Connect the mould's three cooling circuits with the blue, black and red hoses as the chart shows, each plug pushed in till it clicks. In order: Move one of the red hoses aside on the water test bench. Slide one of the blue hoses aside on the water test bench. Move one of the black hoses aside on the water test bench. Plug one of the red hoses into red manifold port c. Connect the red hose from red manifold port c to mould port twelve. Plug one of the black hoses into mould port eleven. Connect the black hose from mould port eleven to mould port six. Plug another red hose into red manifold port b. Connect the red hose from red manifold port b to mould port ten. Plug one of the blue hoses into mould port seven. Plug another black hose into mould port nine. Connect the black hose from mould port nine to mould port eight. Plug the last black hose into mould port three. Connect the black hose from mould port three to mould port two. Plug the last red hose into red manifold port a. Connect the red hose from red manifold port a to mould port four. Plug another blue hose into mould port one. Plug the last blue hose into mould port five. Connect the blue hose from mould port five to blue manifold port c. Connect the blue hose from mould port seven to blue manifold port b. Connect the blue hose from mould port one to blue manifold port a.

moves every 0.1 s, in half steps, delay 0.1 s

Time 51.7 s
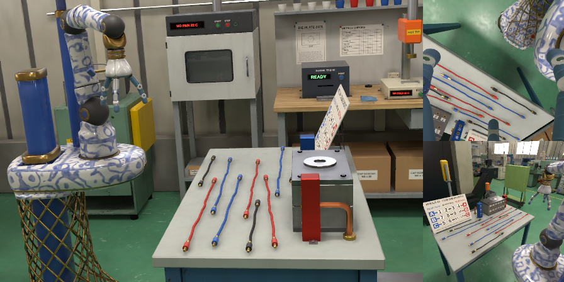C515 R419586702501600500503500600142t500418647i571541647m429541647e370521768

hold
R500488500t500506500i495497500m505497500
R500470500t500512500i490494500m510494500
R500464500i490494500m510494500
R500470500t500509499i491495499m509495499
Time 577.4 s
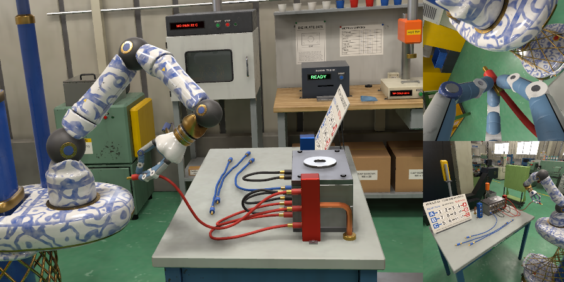C515 R445619616424564510564577492006t500491645i511507646m489506646e441542664

B507553499
B507554500
R500500500 B506552500
Ri473488480m527490482 B505548500
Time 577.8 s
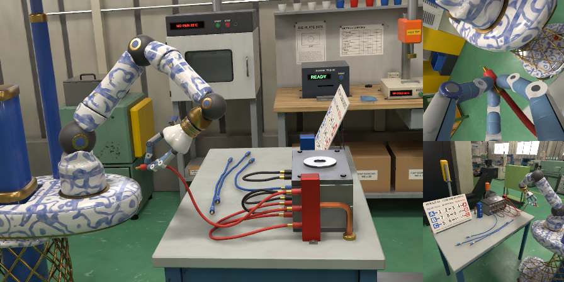C515 R449619639424564510564577492006t500492645i511507646m489507646e445542686

B505544500
B504537500
B504529499
B503520499
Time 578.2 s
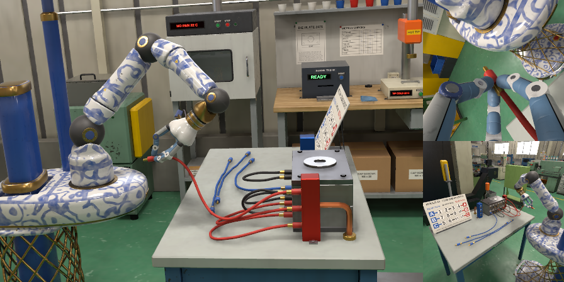C515 R451619657424564510564577492006t500492645i511507646m490507646e447542703

B501511500
hold
hold
hold
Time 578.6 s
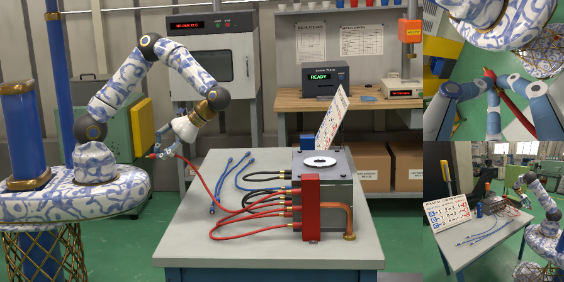C515 R451619661424564510564577492006t500492645i511507646m490507646e447542706

hold
hold
hold
Rt500513493
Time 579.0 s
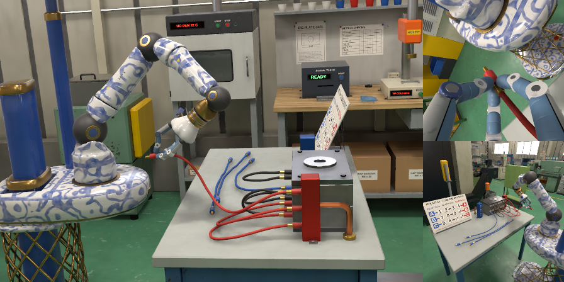C515 R451619661424564510564577492006t500492645i511507646m490507646e447542706

hold
hold
R500486500
R503474503
R509474516
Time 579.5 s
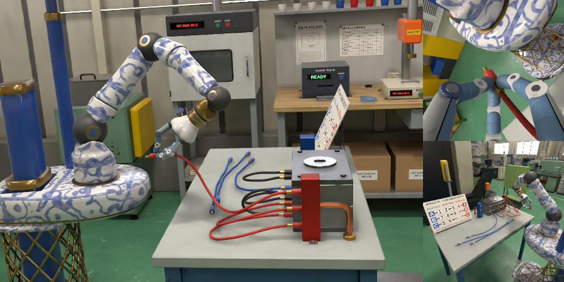C515 R451617661424564510564577492006t500492645i511507646m490507646e446541705

R521484532500502500500
R533498548499510499500
R539510557499518496500
R532512547498530491500
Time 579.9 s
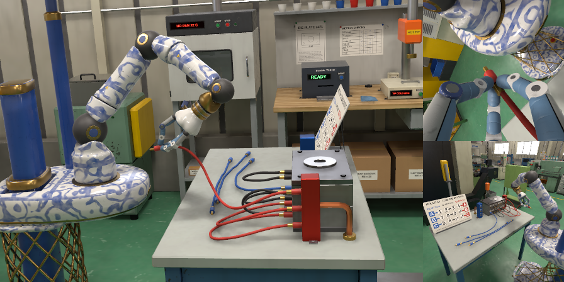C515 R457615669425565513564576488006t500492645i511507646m490507646e446542708

R523508534496538490500
R519506526496542490500e500500500
R517506525498542489500e497498500
R515508525496542490500
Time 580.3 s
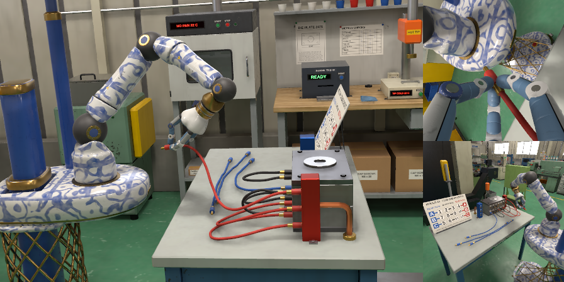C515 R462617677436570530563571468006t500492645i511507646m490507646e446542708

R515506525495542491500
R517506525495542491500
R516506523495542491500t500512493
R516506523493542493500
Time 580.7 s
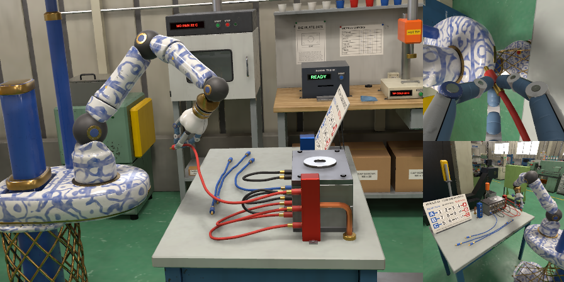C515 R466619683453575545554566447006t500491645i511507646m489507646e443540709

R516506523495542494500
R521506516496542496500e490494509
R524506508496540496500e497498508
R528506501497540497500e500500503
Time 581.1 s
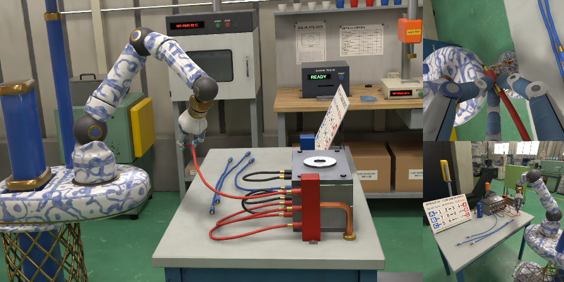C515 R471621688472579555536562430006t500491645i511507646m489506646e441538711

R528506496499542499500
R530506494499542499500
R530506494499542499500
R530506494499542499500
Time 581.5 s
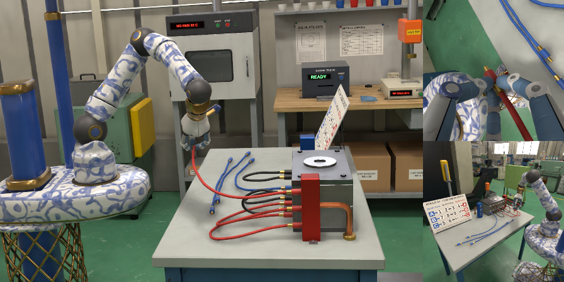C515 R478622687491580560512561421006t500491645i511507646m489507646e441538710

R530506494499542499500m528491481e500502508
R531506496499542499500e498504513
R530506497499542501500
R528506496499542501500
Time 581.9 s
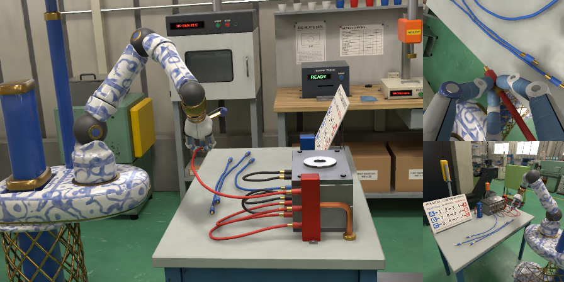C515 R486624686510580559487560421006t500491645i511507646m489507646e441539712

R530506497499542499500t500511494
R531506496499542499500
R531506496497542500500e492504527
R531508496497542500500e493506531
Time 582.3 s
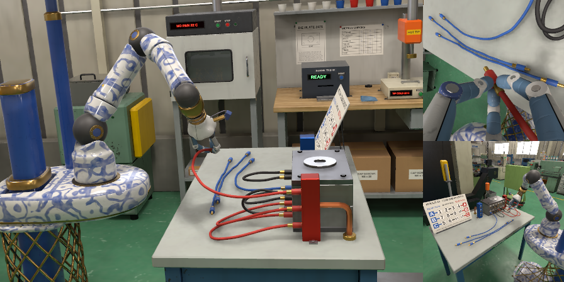C515 R493625685528580553462560429006t500491645i511507646m489507646e439539716

R528506496497542500500e490504531
R526504490499544499500e489504529
R528504486499544499500
R523504481499542501500
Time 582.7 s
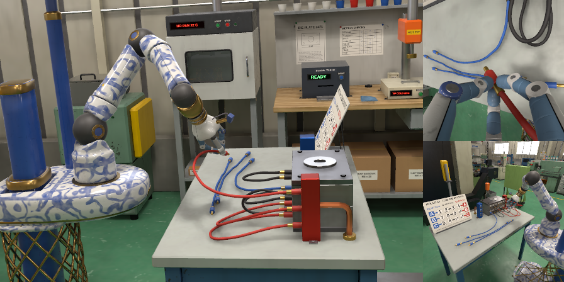C515 R500626683543581541441559445006t500491645i511507646m490507646e437540722

R521504478499542501500
R519504477497542500500
R522504477497542500500e497518532
R522502477500542500500e501522534
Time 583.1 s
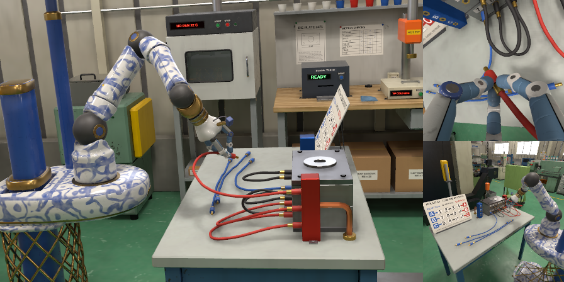C515 R505627678553581525426558466006t500491645i511507646m490507646e436543728

R522502477500542500500
R521502475497542500500
R522504474499542499500t500510494i472489480
R528506469499542493500
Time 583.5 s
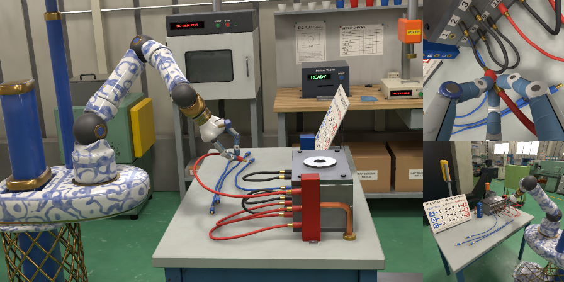C515 R510628672558581507419558491006t500491645i511507646m490507646e437547734

R534506463498538486500e516530520
R540506458495530474500e525534512
R543510455496522466500e537538504
R539518459495512462500e547550501
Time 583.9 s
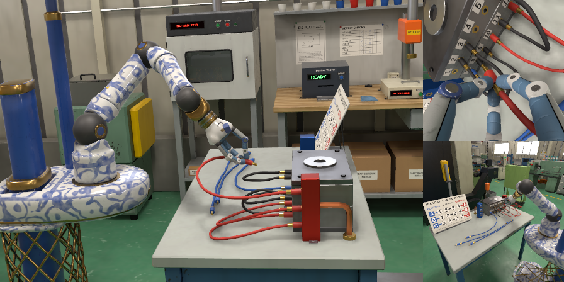C515 R518629663568572491428569510006t500491645i511507646m490507646e443554737

R534524469492502459500e555564501
R531532480492496461500e560576497
R526540487492494464500e557582497
R527546491494494476500e549576491
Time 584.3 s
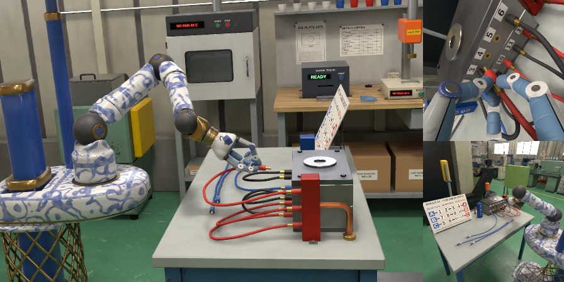C515 R526635657585551487450586508006t500491645i511507646m490507646e455570736

R527546494496496487500e536560489
R524540497499498493500e524544491
R517530498t500510495e516528494
R510514499e509514495
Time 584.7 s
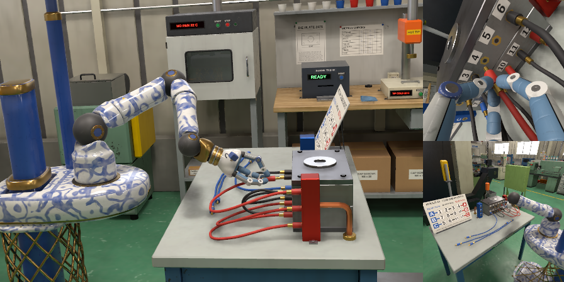C515 R532644656590542488458591506006t500491645i511507646m490507646e460580734

hold
R500500500t500517490i476486483m524486483
Rt500517489
hold
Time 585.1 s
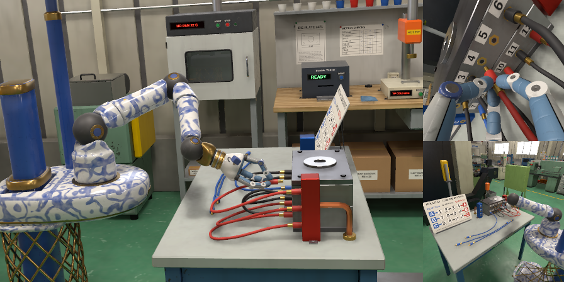C515 R533645656590542488459591506006t500491645i511506646m489506646e461580734

R506500500500500503500
R513500502500502503500
R517498501501502504500
R520498501501502504500
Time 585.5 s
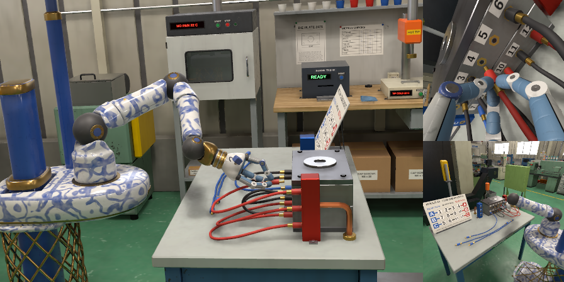C515 R535645657589543487457590506006t500492645i511506646m489506646e461579734

R518498499500502503500
R514500501500502503500
R511500500
R510500499
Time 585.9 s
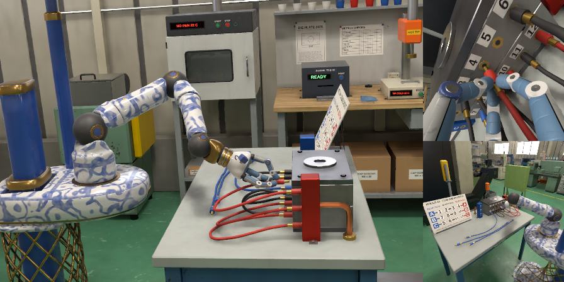C515 R538645657588545486455589507006t500492645i511506646m489506646e461578733

R511500498
R511500498
R511500498
R511500498e503508500
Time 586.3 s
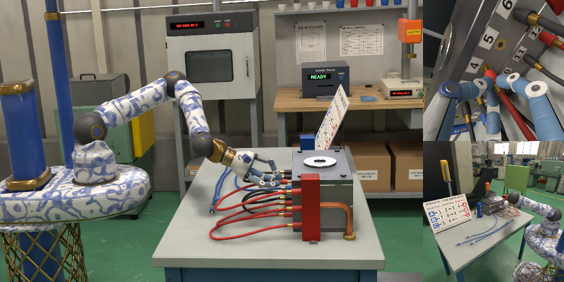C515 R541645656588546486455589507006t500492645i511506646m489506646e461578732

hold
hold
hold
R510498499t500518489i473485480m526484480
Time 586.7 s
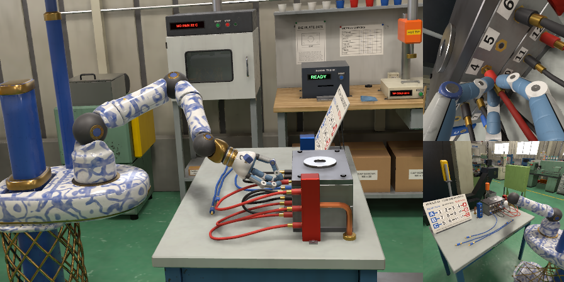C515 R541645656588546486455589507006t500492645i511506646m489506646e461579733

R514498498t500519488i473484479m527484479
R517500498
R517500498
R517500498
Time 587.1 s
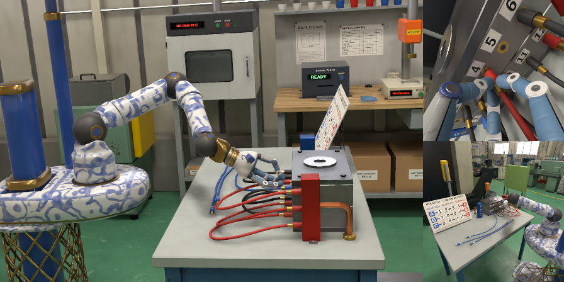C515 R543645656588546486454589507005t500493644i511507646m490507646e462579732

R521500497
R524500497
R527500497t500516490i474485481m525484481
hold
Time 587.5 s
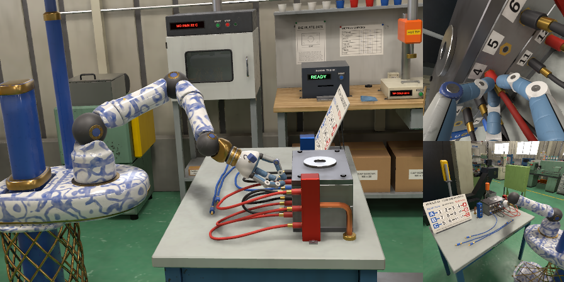C515 R544645656588546486454589507005t500493644i511507646m489507646e462579731

Rt500513492i478486485m522486485
Rt500509495i483489490m517489490
Rt500505497i488492493m512492493
Rt500503498i491493495m509493495
R510502499t500499500i495495497m505495497
R503502500t500491501i502499499m498500499
R503502500t500487502i507503501m493503501
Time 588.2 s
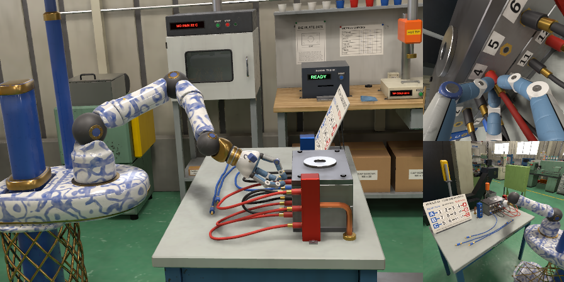C515 R544645656588546486454589507008t500491645i511508646m489507646e462579731

Rt500487502i508504501m492504501
Ri508504501m492504502
R499498501t500497500i504502500m493504501
R491480502i501500500m493503501e491490508
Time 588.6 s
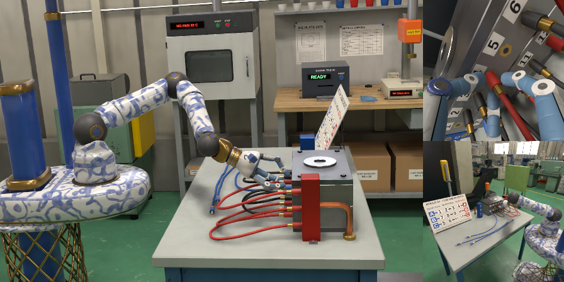C515 R545645655588546486455589507026t500478647i519511647m483510646e462579731

R480462508t500498500i502501500m491504501e481474515
R462460521494496503500t500492500i506504500m487507501e471466524
R453466532487488507500t500490500i508505500m493504500e466470531
R459478532477476510500m497502500
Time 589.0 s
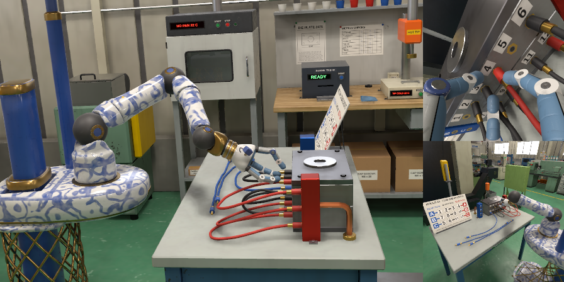C515 R538638659588546487454588503039t500474646i522513647m473515647e456573736

R469490526468466516500i504502500
R475496520462462518500t500499500
R477496519462460518500e498516513
R479494519463458515500e502520509
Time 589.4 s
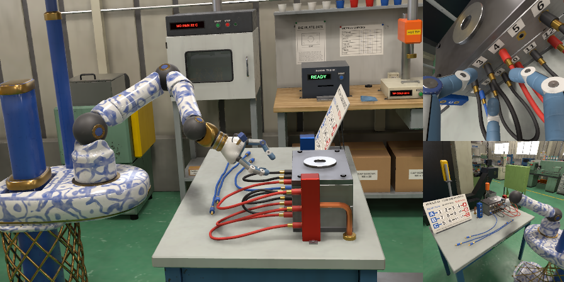C515 R531636665584554496447579470048t500468646i528516647m472516647e454574740

R481496518465456513500e506518503
R479496519467456511500e507516499
R478496517466454510500e507516499
R480496516467454509500e509514498
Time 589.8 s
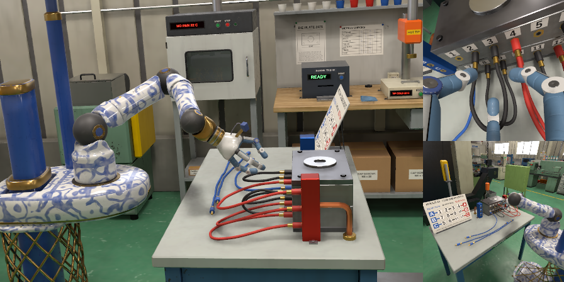C515 R527635669578562507457561434048t500468646i528516647m472516647e455578741

R480496516469454507500e509516498
R481496518470452506500e510516496
R481496518469452504500e509516495
R480496516470452503500e509516498
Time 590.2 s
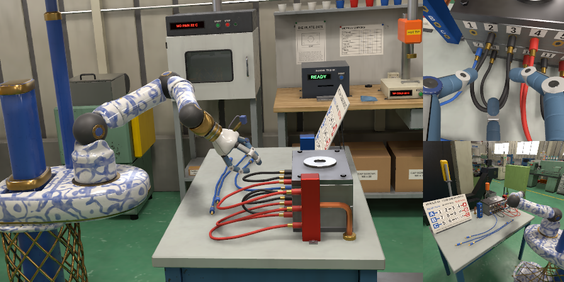C515 R522635673571569517482540410048t500468646i528516647m472516647e456581741

R479496519470452503500e506516500
R481496518469452502500e503516503
R482496519469454502500e501522507
R481496518466456501500e491504514
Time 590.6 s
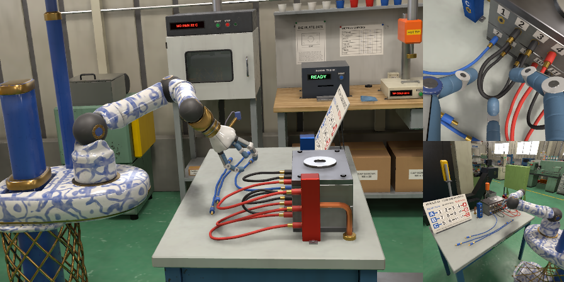C515 R517634677562575523516517403048t500468646i528516647m472516647e457586742

R482496516463456501500e482486516
R481494518463458501500e482502522
R482496519463458501500
R482496519463456504500
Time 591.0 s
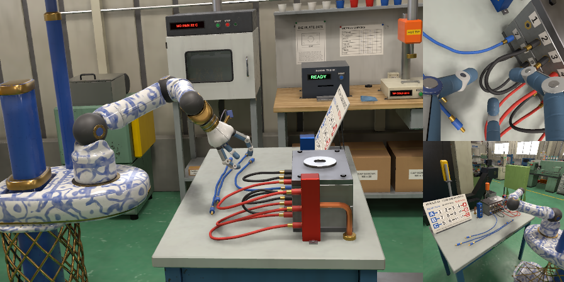C515 R513633681555581520547491412048t500468646i528516647m472516647e453586747

R482496516466456504500e482506522
R484496518469456504500e476488522
R482496519469454504500
R481496518467452506500
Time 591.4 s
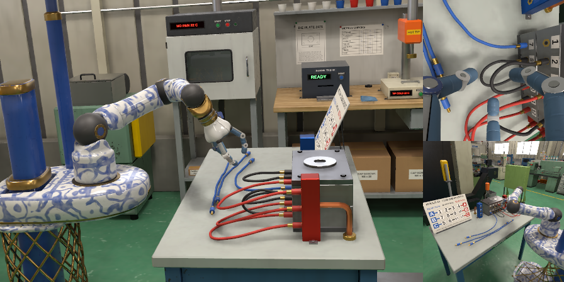C515 R509633685547587515573472438048t500468646i528516647m472516647e449586751

R481498518469454507500
R484498518470454506500e485522519
R485500516471452507500e488524516
R490506512473452509500e491524514
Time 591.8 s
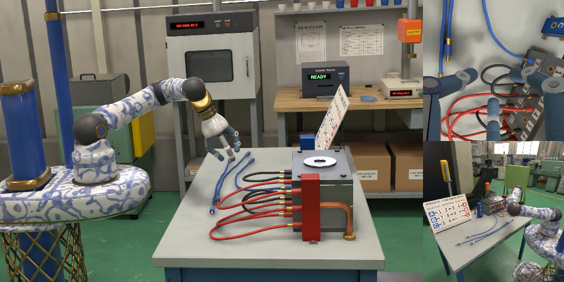C515 R504632689539592509590464476048t500468646i528516647m472516647e445591756

R493516510474452510500
R495520507474450510500
R496524504477450510500e498522504
R497524506478450512500e500524503
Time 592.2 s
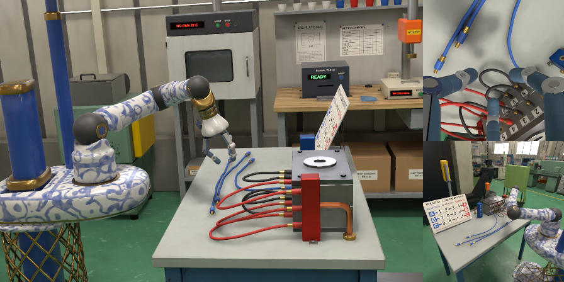C515 R503636691530596503594470518048t500468646i528516647m472516647e444595757

R497524506478450512500e497526506
R497524506480448513500e497526506
R498526504481448515500e498526504
R498526504482448513500e500520500
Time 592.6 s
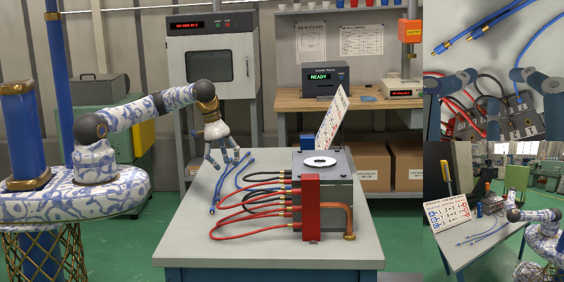C515 R502642692520598497581485557048t500468646i528516647m472516647e444601758

R498524504482450513500e496524504
R497524506484448515500e497522503
R498524504485448516500e496516504
R498524504488448516500e497518503
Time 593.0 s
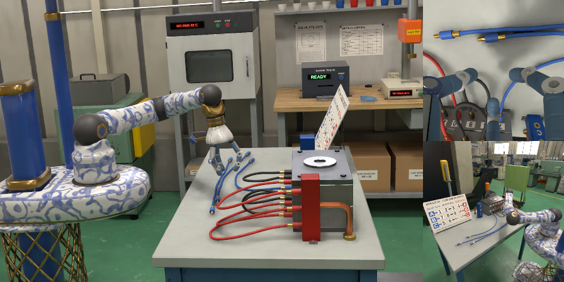C515 R501647693511599491553502585048t500468646i528516647m472516647e443606759

R497524506489450518500e499520499
R498524504489452518500e499518501
R497524503491456517500e496518501
R497528506492464512500
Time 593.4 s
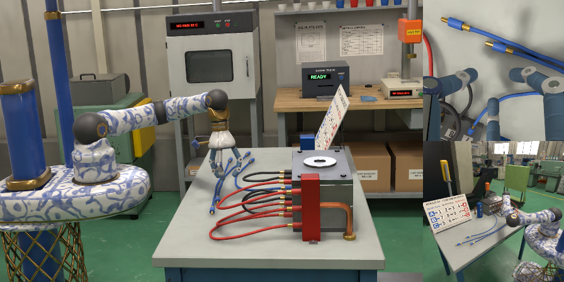C515 R500653693503599485517514598048t500468646i528516647m472516647e442610759

R495534507494474508500
R494536505497488506500
R496528504
R497516503
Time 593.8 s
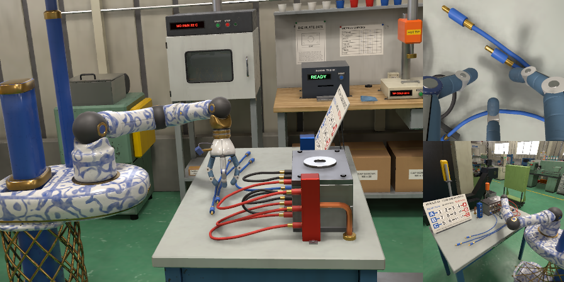C515 R499660695499598482500518598048t500468646i528516647m472516647e440614760

R499504501
hold
hold
Re500476503
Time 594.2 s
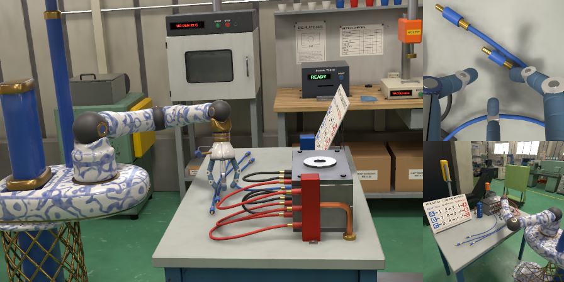C515 R499661695499598482500518598048t500468646i528516647m472516647e440614760

Re498438507
Re495416507
R499498499e494408500
Re496402493
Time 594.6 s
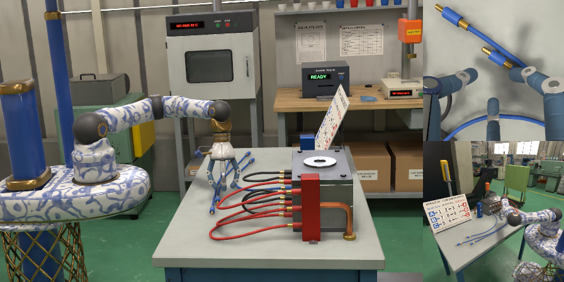C515 R499661695500598482500518598048t500468646i528516647m472516647e439597761

Re498412486
R500498500e498412480
Re498418474
Re498444480
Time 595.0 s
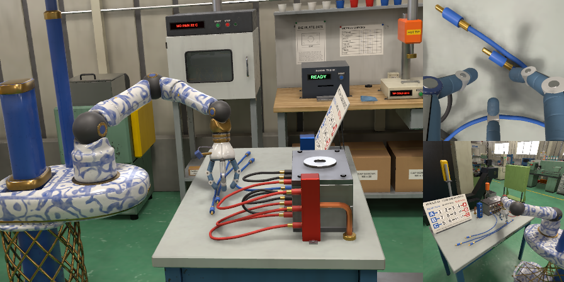C515 R499661695500598482500518598048t500468646i528516647m472516647e439578757

hold
hold
hold
R497500497503506500500t500504500i496498500m505497500
